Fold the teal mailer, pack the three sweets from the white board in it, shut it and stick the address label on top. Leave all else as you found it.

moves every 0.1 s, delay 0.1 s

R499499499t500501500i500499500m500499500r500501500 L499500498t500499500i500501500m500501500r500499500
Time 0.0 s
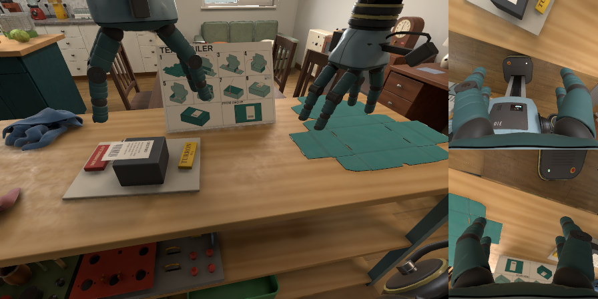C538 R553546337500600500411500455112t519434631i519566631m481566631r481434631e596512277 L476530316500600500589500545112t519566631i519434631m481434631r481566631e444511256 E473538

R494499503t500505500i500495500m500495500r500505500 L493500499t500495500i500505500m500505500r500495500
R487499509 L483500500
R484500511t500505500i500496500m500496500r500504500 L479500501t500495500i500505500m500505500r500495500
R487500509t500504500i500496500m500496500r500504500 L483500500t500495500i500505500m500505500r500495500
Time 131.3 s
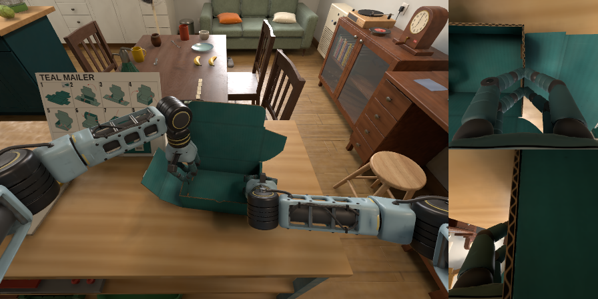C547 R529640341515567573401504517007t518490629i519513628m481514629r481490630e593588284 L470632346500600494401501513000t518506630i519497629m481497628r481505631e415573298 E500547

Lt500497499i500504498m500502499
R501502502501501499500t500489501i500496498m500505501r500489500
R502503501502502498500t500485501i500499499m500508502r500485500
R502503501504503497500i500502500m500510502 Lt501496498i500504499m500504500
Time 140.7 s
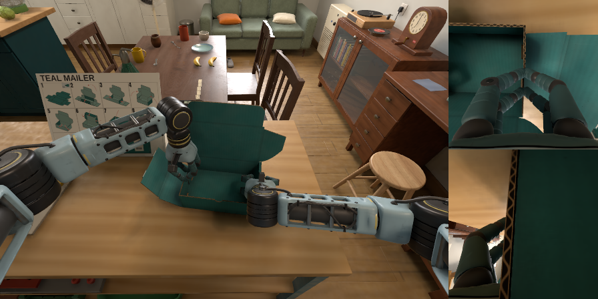C547 R528641343514568572401503516036t518474631i519526631m481526631r481474631e592589285 L470632347500600495401500513000t518506630i519498629m481496628r481505630e415573299 E500547

R501520506
Rt500506500i500499500m500495500r500504501
Rt500506500i500501500m500495500r500505500
R499502504500500500500t500499500i500498500m500501500r500501500 L499503504499500500500
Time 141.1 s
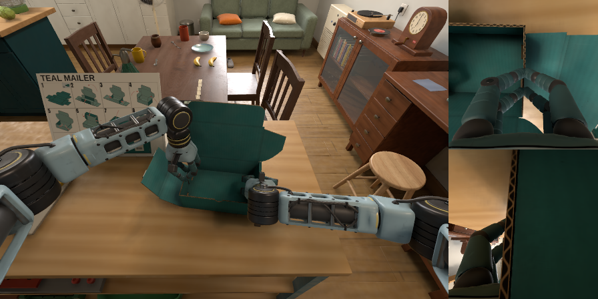C547 R527642343513570570401503515027t518481631i519524631m481521631r481479632e592589285 L470632347500600495401500513000t518507630i519498629m481496628r481505630e415573299 E500547

Rm500501500
Ri500496500m500502500 L499503504
Lt501494498i500506498m500505499r500491497
hold
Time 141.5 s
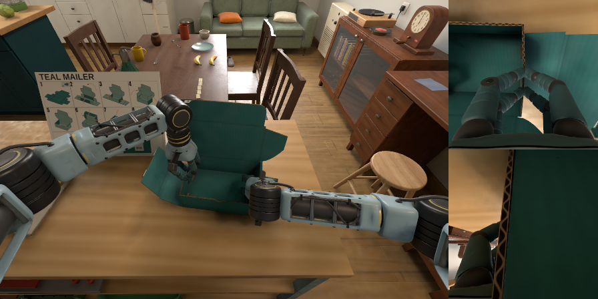C547 R528641342511572568401502514028t518479631i519522631m481521631r481479631e594588283 L470631346500600494401501513000t518507631i519497630m481496629r481506630e415572297 E500547

Ri500498499
R501502501503501498500t500506500m500495500r500506500 L500505500t500495498
R501502501504501498500i500499500 L500506499500500500500
R502502501505502498500t500506500m500495500r500506500 L499507499
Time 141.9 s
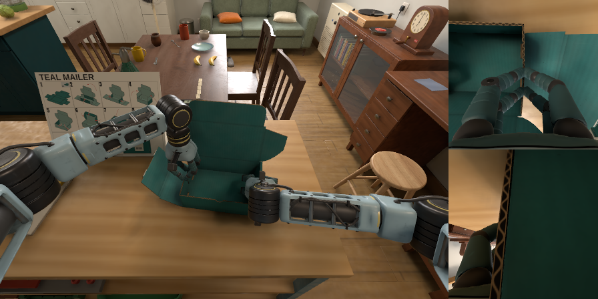C547 R528641342512571570401503515025t518481632i519522631m481520631r481481632e593588284 L470631346500600494401501513000t519506631i519497630m481496629r481505631e415572297 E500547

R503503501506502498500t500506500m500495500r500506500 L499508499
R503503502507502498500t500506500m500495500r500506500 L499509499
R503503502507502497500t500506500m500495500r500506500 L500510499
R503504502507502497500t500502499i500498499m500499499r500502499 L500510499
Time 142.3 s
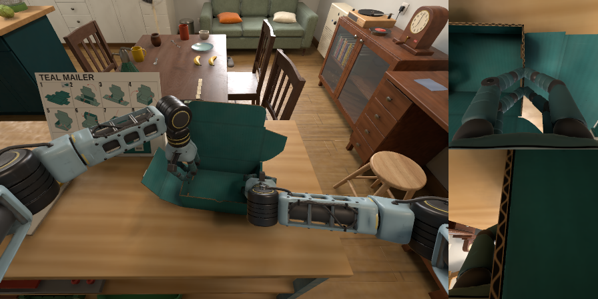C547 R528640343515567572401504517017t518488632i519522632m481515632r481488632e592589284 L470632347500600495401501513000t518506631i519497630m481496629r481505631e415573297 E500547

R503504502508502497500t500513493i500479492m500480490r500519490
Rt500524485i500463480m500464477r500535476 L499510499
R502505502507501498500t500530479i500456468m500455464r500543464
Ri500460471m500458466r500541465
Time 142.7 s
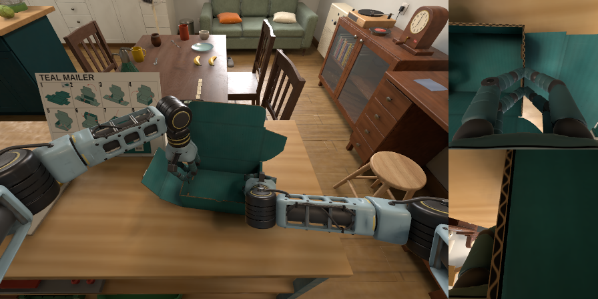C547 R529640343517566573402505519003t519492630i519511628m481511630r481492630e591589284 L470632347500600495401501513000t518506631i519497630m481496629r481506631e415573297 E500547

R502505501i500466476m500460467 L499510499m500504499
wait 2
R502506501
hold
R503507501
R503508501t500522487i500473483m500467477r500533476
Rt500508497i500490496m500487495r500513494
Rt500499500i500501500m500501500r500499500
Rt500497500i500503500m500503500r500497500
Rt500495500i500505500m500505500r500495500
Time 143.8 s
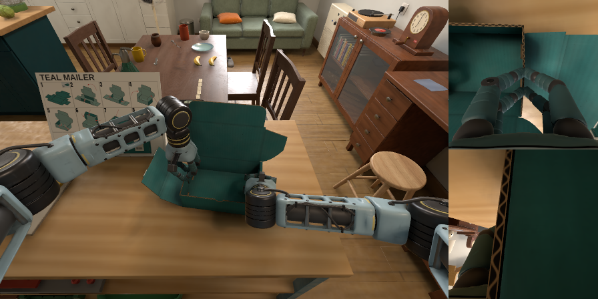C547 R529640343517565574402505519006t519490630i519513629m481512630r481490631e592590284 L470632347500600495401501513000t518506630i519497630m481496629r481505631e415573298 E500547

Rt500484500i500515501m500514500r500484500
Ri500517501m500514500r500484500
R504509502i500510501m500509500r500489500
Rt500496500i500502501m500503500
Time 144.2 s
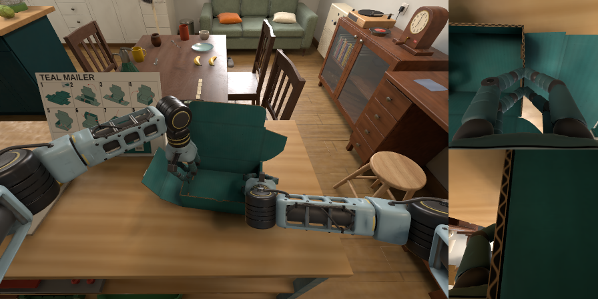C547 R529640343517565574402505519030t519478630i519524630m481523631r481479631e592590284 L470632347500600495401501513000t518506630i519497630m481496629r481506631e415573298 E500547

Rt500499501
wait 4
R504510502
hold
hold
hold
R504511502
hold
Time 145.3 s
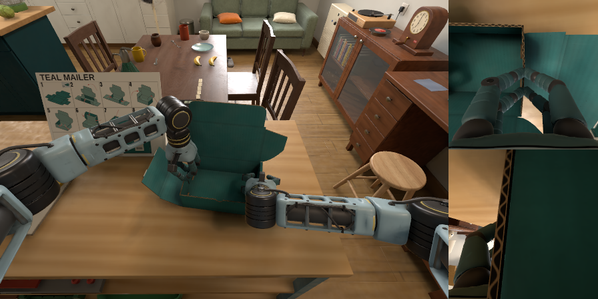C547 R529640343517566573402505519036t519474631i519526631m481526630r481474631e592590284 L470632347500600495401501513000t518506630i519497630m481496629r481505631e415573298 E500547

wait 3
L500511500
L500511501
L500511501500500500500
L500511502
L500512502
hold
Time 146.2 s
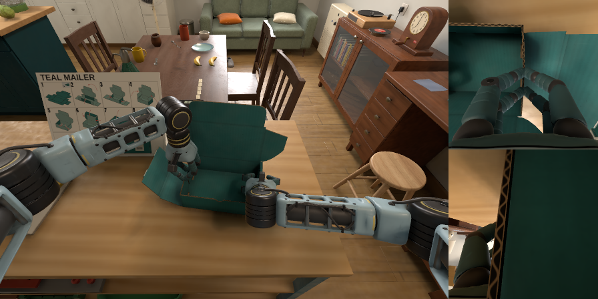C547 R529640343517566573402505519036t519474631i519526631m481526630r481474631e592590285 L470632347501600496401501513000t518506630i519497630m481496629r481505631e415573298 E500547

L500512503500499501500
hold
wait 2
L500512503500500500500
hold
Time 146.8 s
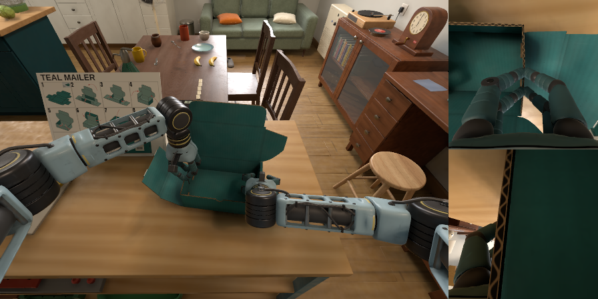C547 R529640343518566573402505519036t519474631i519526631m481526630r481474631e592590285 L470632347500600497401501513000t518506630i519497630m481496628r481505631e415573298 E500547

L500513502501500500500
L500513502502500500500
hold
L500513502502500500500
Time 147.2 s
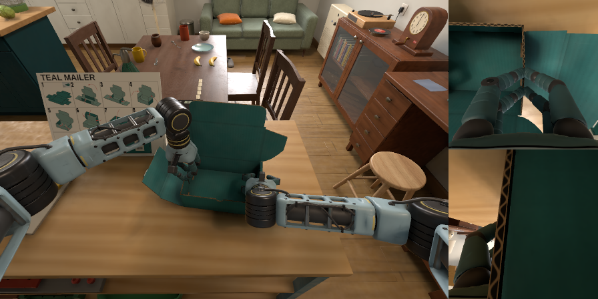C547 R529640343517566573402505519036t519474631i519526631m481526630r481474631e592590285 L470632347501600499401501513000t518506630i519497629m481496628r481505631e414573298 E500547

hold
L500513501502499500500
hold
L499513501502499500500
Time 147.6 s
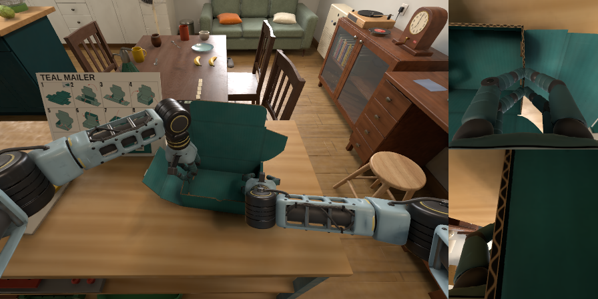C547 R529640343518565574402505519036t519474631i519526631m481526630r481474631e592590285 L471632348501600502401501513000t518506630i519497629m481496628r481505631e413573297 E500547

hold
L500513501
hold
L500513501499500501500
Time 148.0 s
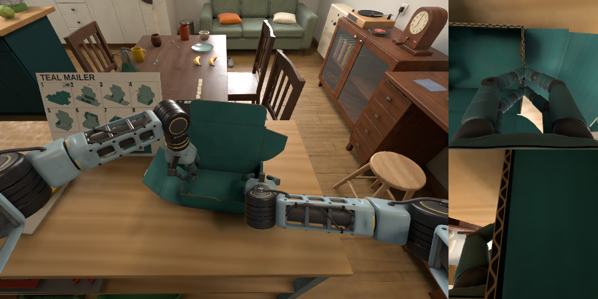C547 R529640343518565574402505519036t519474631i519526631m481526630r481474631e592590285 L470632348502600504401501513000t518506630i519497629m481496628r481506631e412573297 E500547

hold
hold
R504511503
R504512503
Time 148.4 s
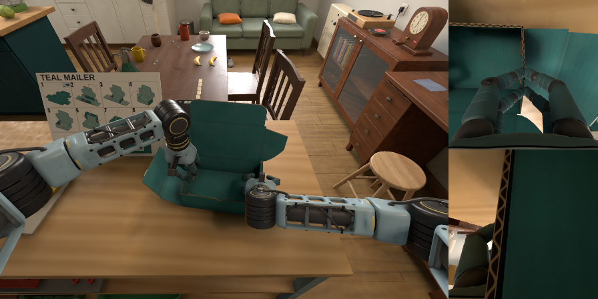C547 R529640343518565574402505519036t519474631i519526631m481526630r481474631e592590285 L470632348501600504401501513000t518506630i519497629m481496628r481506631e412573297 E500547

R504514503
R504514503 Lt500496498i500504498m500503499r500493497
R504514503 Lt500499500i500501500m500501500r500498499
Lt500501500i500499500m500499500r500501500
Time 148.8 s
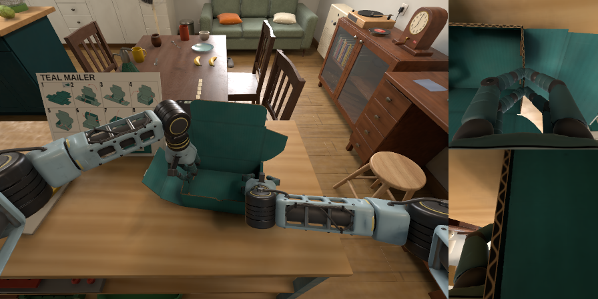C547 R529641343518566573402505519036t519474631i519526631m481526630r481474631e592590285 L470632348501600504401501513000t518506630i519497629m481496628r481506631e412573297 E500547

Lt500504500i500497500m500497500r500504500
Lt500505500i500495500m500494501r500505500
Lt501519501i500479502m500478503r500520500
Lt501531499i500464501m500462503r500532498
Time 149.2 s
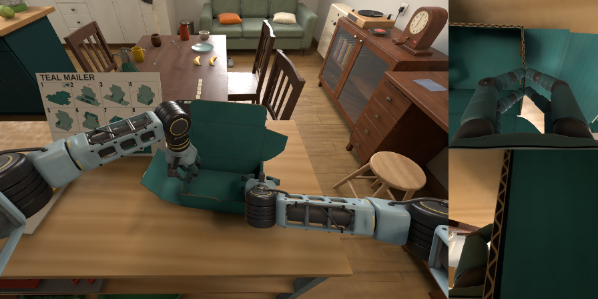C547 R529641343517566573402505519036t519474631i519526631m481526630r481474631e592590284 L470633347501600503401501513001t518511630i519494629m481494627r481510631e412574297 E500547

Lt501524500i500470501m500465502r500526499
Lt500510500i500485500m500484501r500513500
Li500497500m500499500r500502500
hold
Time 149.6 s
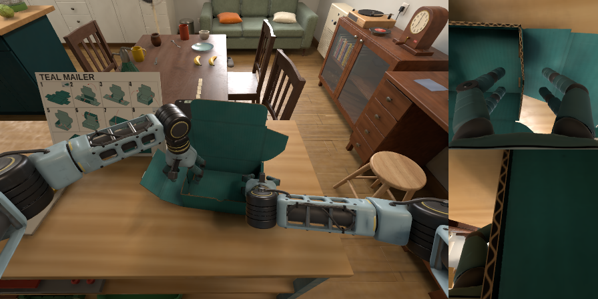C547 R529641342517566573402505518036t519474631i519526631m481526630r481474631e592590284 L470635347501600503401500513055t518535631i519464631m481462631r481536631e412574296 E500547

Lm500504500r500498500
L501499500t500499500
R505510503 L501492498i500501500
R505508503 L500482495
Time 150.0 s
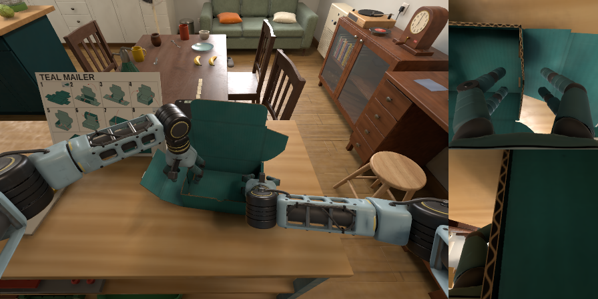C547 R529641342517566573402505518036t519474631i519526631m481526630r481474631e592590284 L470635347501600503401500513053t518534631i519465631m481466631r481534631e413574296 E500547

R505505503 L500464491
R504503502 L496450489
R504503502 L483454499498501500500
R504503502 L467466513498502501500
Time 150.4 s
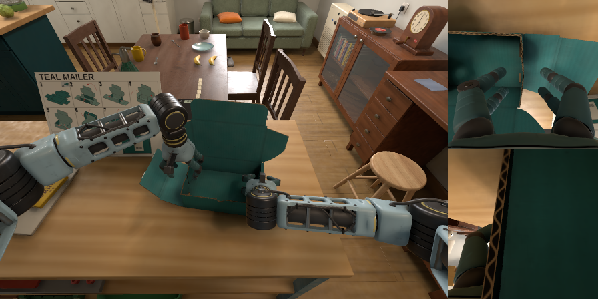C547 R529640342517565574402505518036t519474631i519526631m481526630r481474631e592590283 L470624344501600504401501513052t518534631i519466631m481466631r481534631e410571295 E500547

L450482523497502500500e484485494
L439490527497502500500
L432492523498501498500
L428493517498501496500
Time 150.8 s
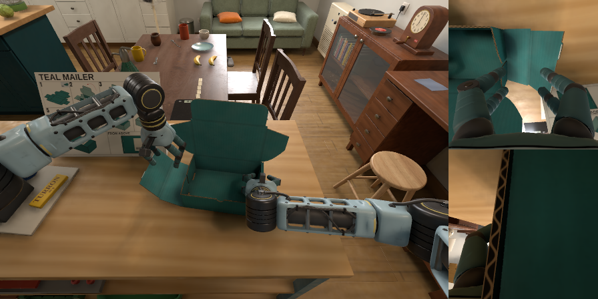C547 R529640342518564575402505519036t519474631i519526631m481526630r481474631e592590283 L452617351502600500401502515052t518534631i519466631m481466631r481534631e403566292 E500547

R503505501 L426499513498500490500
L428509511498500485500
L442529508497500480500
L461545505497500478500
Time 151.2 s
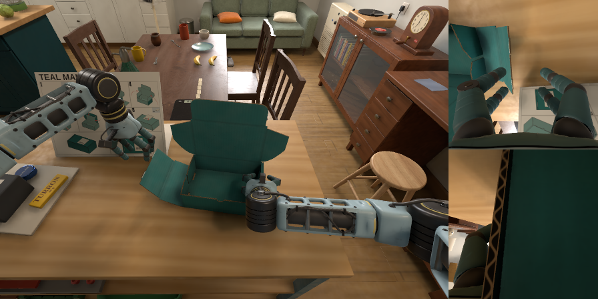C547 R529640342518563575402505519036t519474631i519526631m481526630r481474631e593590283 L431619355515599497402516515052t518534631i519466631m481466631r481534631e395567286 E500547

L490549501498500481500
L515543498499499486500
L536526495e506513501
L546510493e506506503
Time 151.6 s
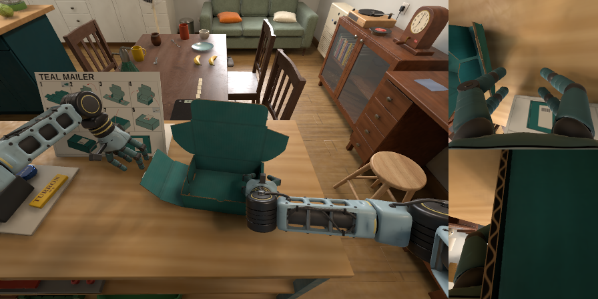C547 R530640342518563575402505519036t519474631i519526631m481526630r481474631e593590283 L431632355533594495407533514052t518534631i519466631m481466631r481534631e396573284 E500547

L549495492500500499500e506501505
L549485492e507499507
L547478493e508496509
L546474493e508494509
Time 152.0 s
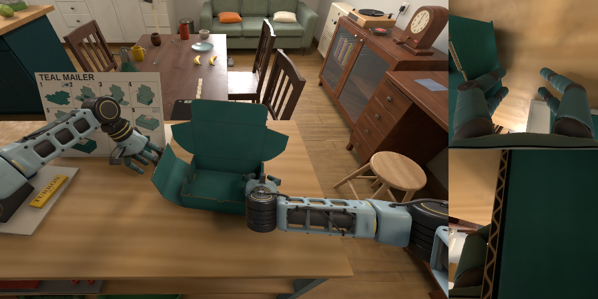C547 R529640342518563575402505519036t519474631i519526631m481526630r481474631e592590283 L445629353533594495407534514052t518534631i519466631m481466631r481534631e397573285 E500547

L547475493
L549478492
L550488492
L549498492
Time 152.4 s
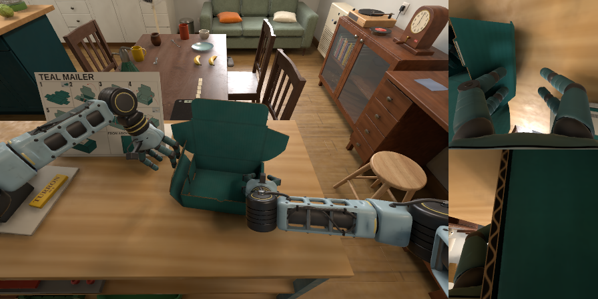C547 R529640342518563575402505519036t519474631i519526631m481526630r481474631e593590283 L458623351533594495407534514051t518534631i519466631m481467631r481534631e399572288 E500547

L537503494i500499501
Lm500499501
Lm500498501
hold
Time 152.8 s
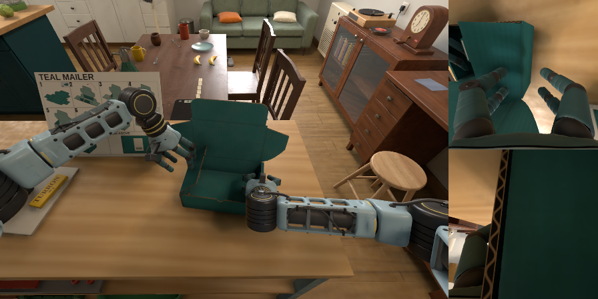C547 R529640342518563575402505519036t519474631i519526631m481526630r481474631e592590283 L468623349533594495407534514051t518534631i519467631m481467631r481534631e404573291 E500547

Li500498500
Lm500498500
L504501499t500504500i500494500m500494500r500504500
L515506498501500503500i500493500m500493500
